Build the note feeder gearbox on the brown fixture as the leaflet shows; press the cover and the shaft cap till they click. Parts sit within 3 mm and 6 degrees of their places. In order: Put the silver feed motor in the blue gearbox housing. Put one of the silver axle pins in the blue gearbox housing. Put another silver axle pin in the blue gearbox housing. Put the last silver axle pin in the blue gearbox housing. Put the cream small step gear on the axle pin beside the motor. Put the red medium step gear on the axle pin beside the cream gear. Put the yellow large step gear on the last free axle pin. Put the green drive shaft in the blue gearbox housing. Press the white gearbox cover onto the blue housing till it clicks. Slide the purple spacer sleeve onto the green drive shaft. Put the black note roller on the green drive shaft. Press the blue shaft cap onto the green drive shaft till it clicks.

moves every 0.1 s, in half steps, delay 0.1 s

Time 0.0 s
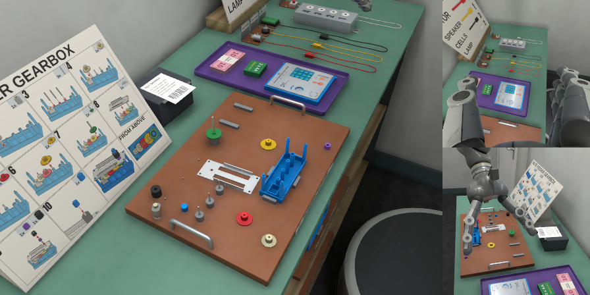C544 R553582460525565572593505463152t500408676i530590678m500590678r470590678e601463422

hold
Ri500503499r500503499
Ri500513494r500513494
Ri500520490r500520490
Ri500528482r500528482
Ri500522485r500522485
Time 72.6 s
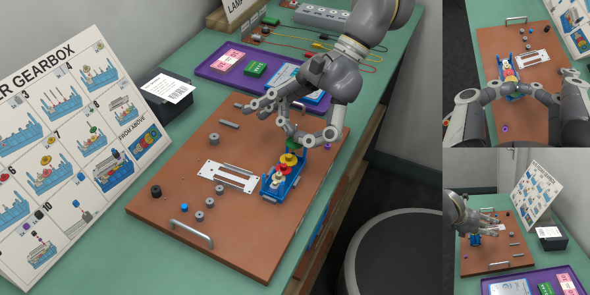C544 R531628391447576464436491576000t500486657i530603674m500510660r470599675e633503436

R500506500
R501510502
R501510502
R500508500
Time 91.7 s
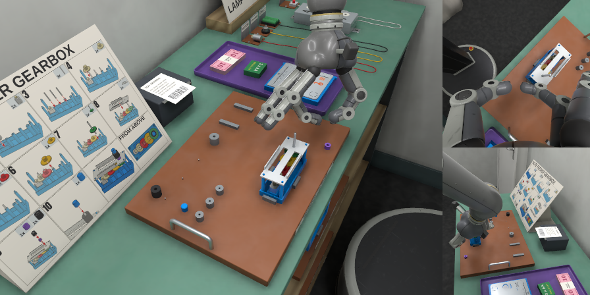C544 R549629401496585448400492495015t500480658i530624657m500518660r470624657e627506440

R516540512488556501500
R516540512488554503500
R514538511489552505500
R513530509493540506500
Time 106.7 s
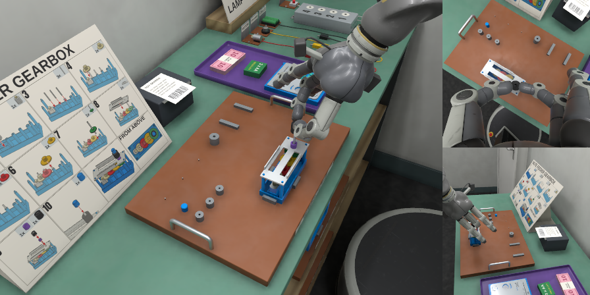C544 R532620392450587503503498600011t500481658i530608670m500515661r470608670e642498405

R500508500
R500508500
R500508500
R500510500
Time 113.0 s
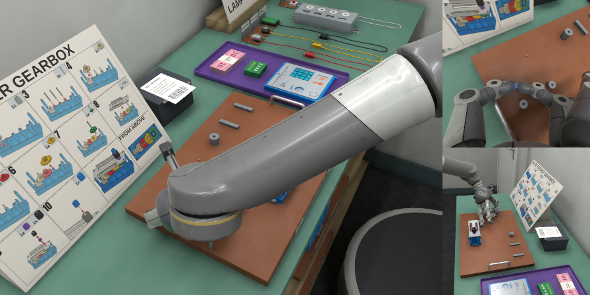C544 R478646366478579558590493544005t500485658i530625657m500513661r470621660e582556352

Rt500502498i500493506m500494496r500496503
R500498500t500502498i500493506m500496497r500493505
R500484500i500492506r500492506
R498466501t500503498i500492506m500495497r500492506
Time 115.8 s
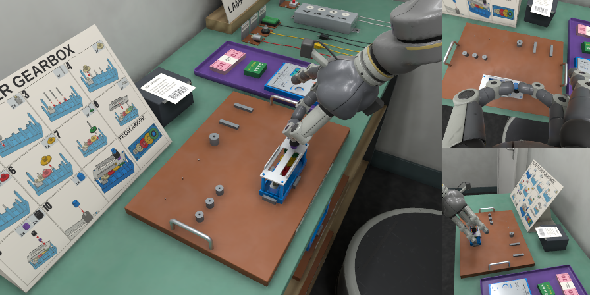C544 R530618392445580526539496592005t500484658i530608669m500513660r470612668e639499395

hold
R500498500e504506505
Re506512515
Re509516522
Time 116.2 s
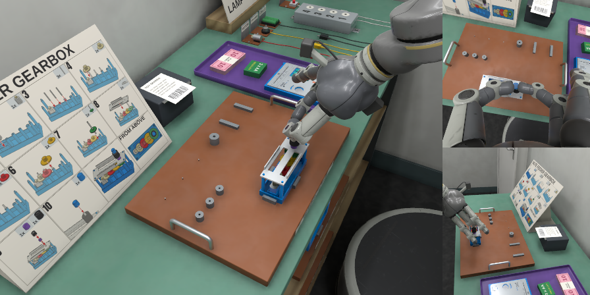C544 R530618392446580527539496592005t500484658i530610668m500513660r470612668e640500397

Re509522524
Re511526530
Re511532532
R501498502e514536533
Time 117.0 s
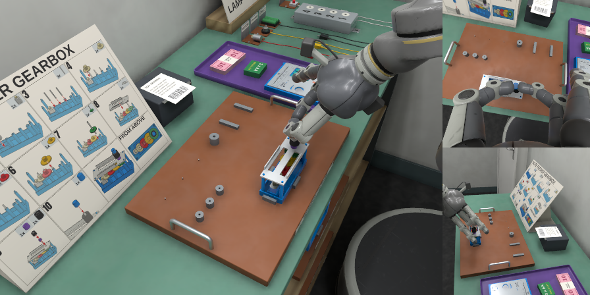C544 R530618392445580526539496592005t500484658i530610668m500513660r470612668e646514410

R500500500e507536523
R500502500e505532517
Re503526512
Re502520508
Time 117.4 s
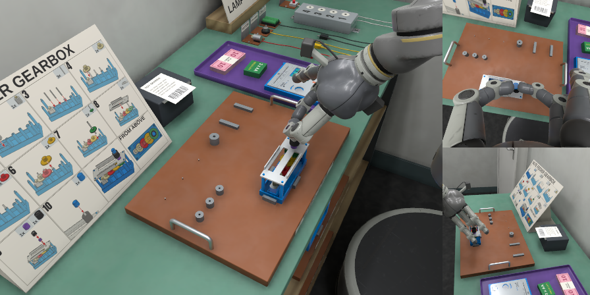C544 R530618392446580526539496592005t500484658i530610668m500513660r470612668e647521415

hold
hold
hold
R500502500
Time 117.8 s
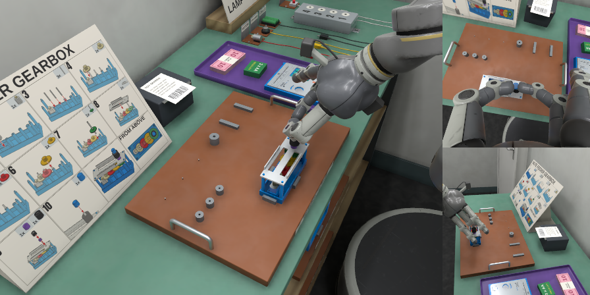C544 R530618392446580527539496592005t500484658i530610668m500513660r470612668e648522415

hold
hold
R504506501
R509510502501498502500
R509508504
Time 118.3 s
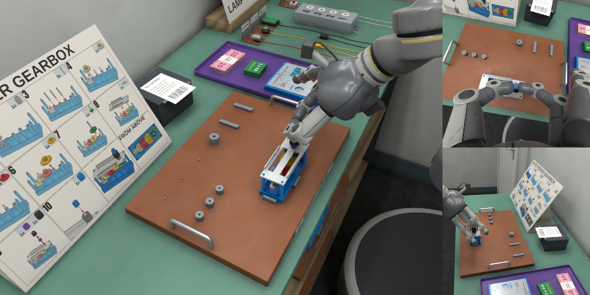C544 R531619392445579526539496592005t500484658i530610668m500513660r470612668e648522416

R507506504501498502500
R502504501
hold
hold
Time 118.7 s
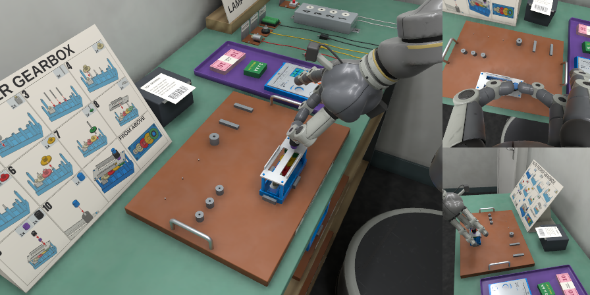C544 R532620392444579526538496592005t500484658i530610668m500513660r470612668e649522417

R500506500e503502489
R500510500e503502482
R500510500
R500508500
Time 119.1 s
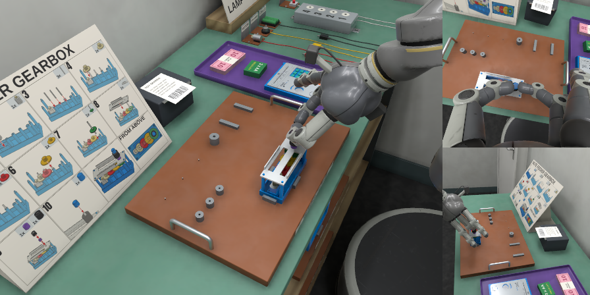C544 R532622392444579526538496592005t500484658i530610668m500513660r470612668e649522414

R501508502
R501508502
R500508500
R500506500e500500487
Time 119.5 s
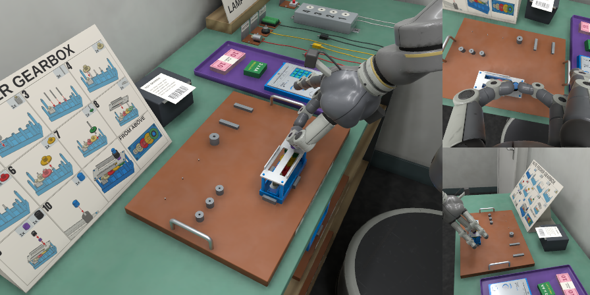C544 R532624392444579526538496592005t500484658i530610668m500513660r470612668e648522413

hold
hold
hold
hold
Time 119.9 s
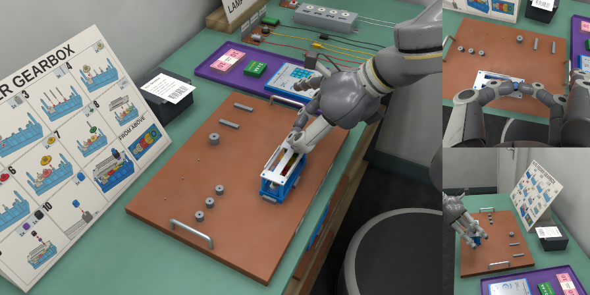C544 R532624392444579526538496592005t500484658i530610668m500513660r470612668e649522412

R500504500t500504498i500501499m500493497r500505496
R498506501t500507496i500499500m500489493r500503497
R498508501t500510494i500496502m500484490r500501499
R501508502t500512493i500493504m500481488r500499501
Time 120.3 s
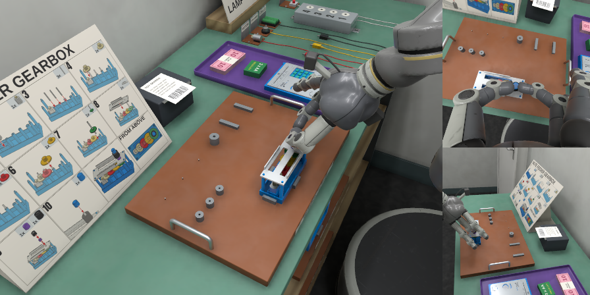C544 R532624392444579526538497593005t500484658i530609669m500513660r470610669e648522412

R501510502t500514492i500492505m500478486r500499500
R499510502t500516491i500492505m500475484e499500484
R499512502t500517489i500493504m500473481r500499500
R499514502t500519488m500470479r500494503
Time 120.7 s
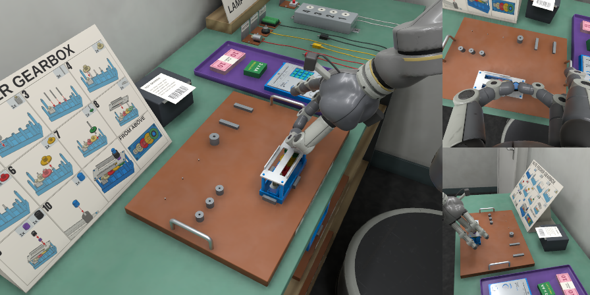C544 R532625392444578526538497592005t500484658i530600674m500513660r470608669e649522410

Rr500492505
Ri500498501r500492505
Rr500493503
Rr500497501
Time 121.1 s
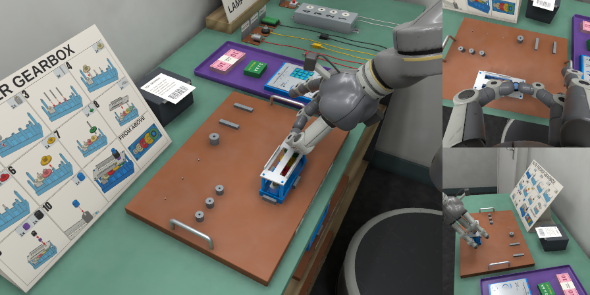C544 R532625392444578526538497593005t500485658i530597676m500513660r470600674e649522410

Ri500499500r500498501
R501508502i500499500r500497501
R501504502
R501502502i500499500
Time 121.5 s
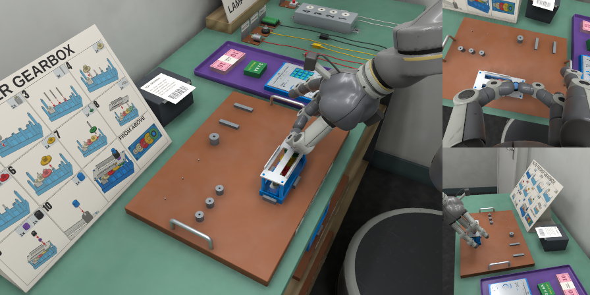C544 R532624392444579526538497592005t500485658i530596676m500513660r470596676e649522410

R502500501t500515491m500476485
Rt500505497m500491495r500501500
R500500500t500499500i500501500m500501500
Rt500498500m500502500r500501500
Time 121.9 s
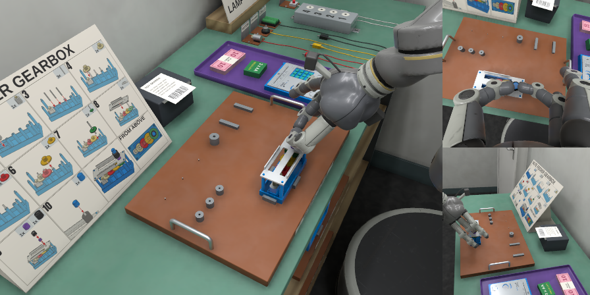C544 R532624392444579526538496592005t500484658i530595676m500513661r470596676e649522411

Rt500496500m500504500
Rm500504500
Ri500514492r500514492
Ri500517490r500517490
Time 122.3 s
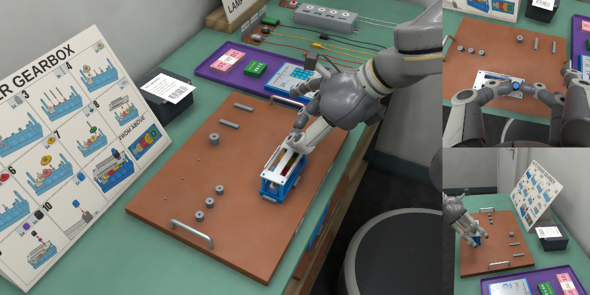C544 R532624392444579526538496592012t500481658i530598675m500516661r470598675e649522411

R500496500i500519489r500519489
R500480500i500516489r500516489
R501466502499500498500t500497500i500512491m500504499r500512491
R499462502496498493500t500488500i500508493m500512499r500507494
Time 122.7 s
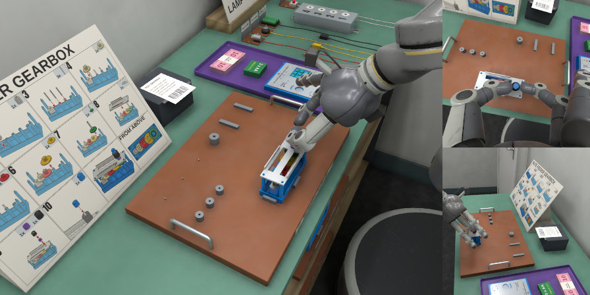C544 R532620392444579526538496592014t500480658i530620661m500517660r470620661e651522412

R496468501494494485500t500484501m500516499r500504496
R494478502493490477500m500513500
R492488500490488472500i500503497r500504497
R490494501489486468500i500504496
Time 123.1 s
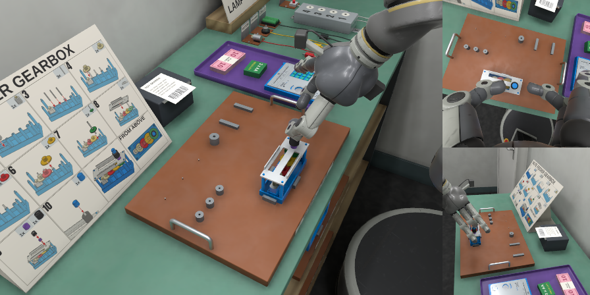C544 R531615392456588517531497595043t500466659i530622660m500532660r470621660e649522412

R490494503490486465500r500504496
R492494502489486464500t500500499r500501499
R492494500489486464500i500503497
R490494503490486465500
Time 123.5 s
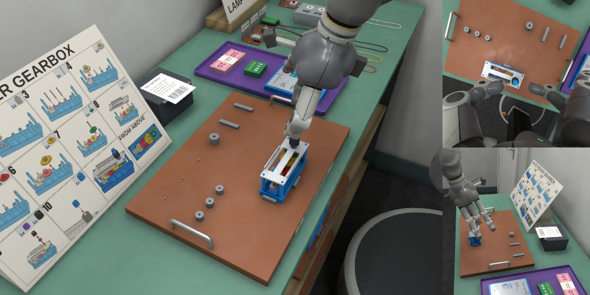C544 R530614392480598506520498598045t500465658i530622660m500533660r470625657e639523402

R492494502493488469500
R494496502495490474500
R496498501495492483500
R498500501497496490500i500503497
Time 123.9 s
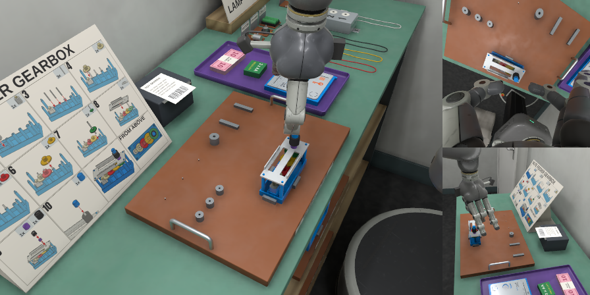C544 R529613392499600500512500599045t500465658i530621660m500533660r470624657e627526394

hold
hold
Ri500503497
R501494502
R501466502i500503497
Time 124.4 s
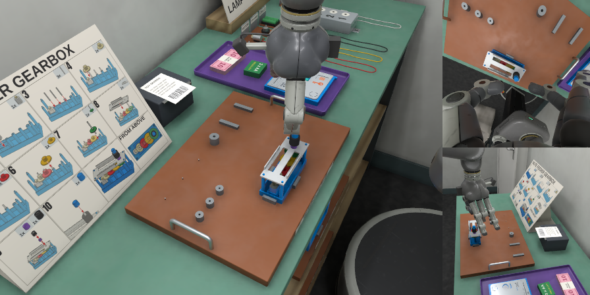C544 R529613392500600500511500599045t500465658i530619662m500533660r470624657e626527394

R501436502i500503497
R500422500i500503497
R500428500i500503497
R500456500i500503497
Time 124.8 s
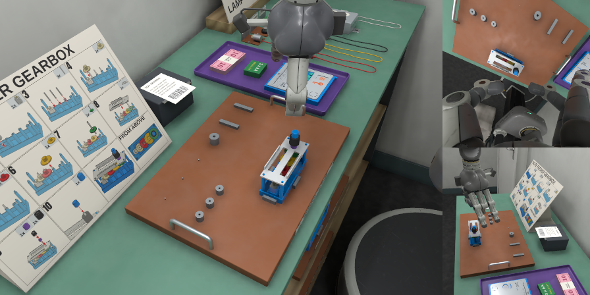C544 R529599392499600500511500599045t500465658i530617663m500533660r470624657e628526396

hold
Ri500505496
Ri500506495
hold
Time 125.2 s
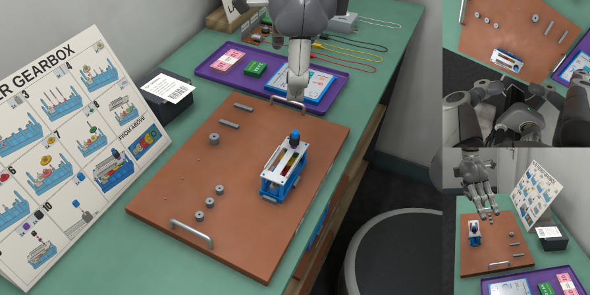C544 R529596392500600500511500599045t500465658i530617664m500533660r470624657e628526396

Ri500505496
Ri500505496
Ri500505496
Ri500503497
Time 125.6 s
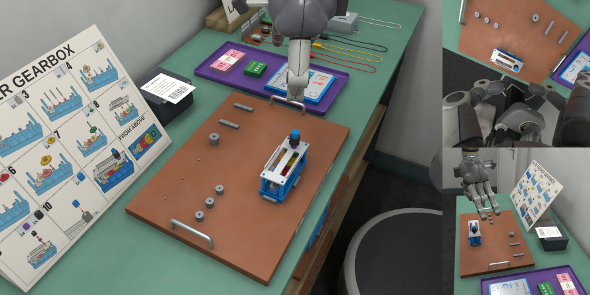C544 R529596392500600500511500599045t500465658i530622659m500533660r470624657e628526396

hold
hold
hold
hold
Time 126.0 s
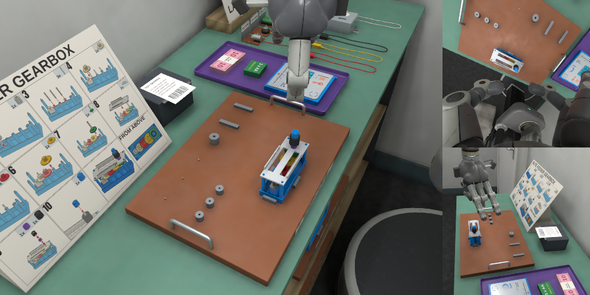C544 R529596392500600500511500599045t500465658i530624657m500533660r470624657e628526396

hold
hold
hold
hold
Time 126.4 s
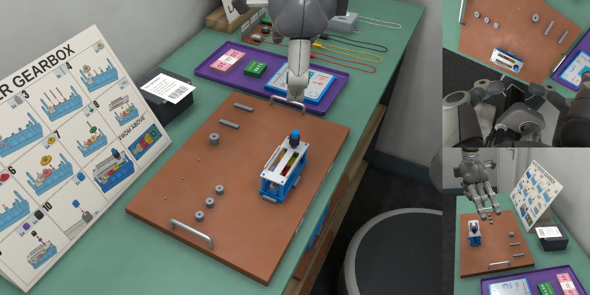C544 R529596392500600500511500599045t500465658i530624657m500533660r470624657e628526396

done
